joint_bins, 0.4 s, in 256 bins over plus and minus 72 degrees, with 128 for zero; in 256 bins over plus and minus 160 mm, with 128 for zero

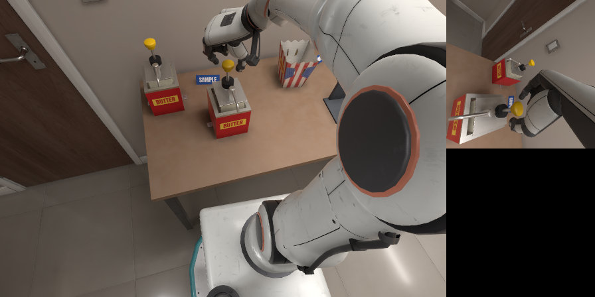R joints 7 -8 119 28 48 -107, 576 31 1081, 29 -17 -94, 55 83 2, 36, tips 21 27 177, 21 107 178, 9 62 104, -14 57 93, -30 55 84. Torso joints 498. Base. Head -10 60. Camera 6 145 1548, 49 -9 -87, -17 -98 0

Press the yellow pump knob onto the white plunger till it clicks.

128 127 125 124 132 130 67 128 128 128 128 128 128 128 128 128 128 128 128 128 128 128 128 128 128 128 128 128
